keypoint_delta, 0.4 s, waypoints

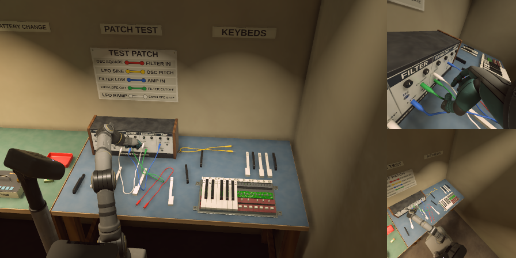R -303 1128 1416, -2 90 44, 100 1 2, 11, tips 14 24 90, 14 56 92, 5 38 57. Base. Camera 1244, 0 58 81, 100 0 0

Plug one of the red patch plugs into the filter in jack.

R590497464390480397385508427t500499500i500501500m500499505 B500500500
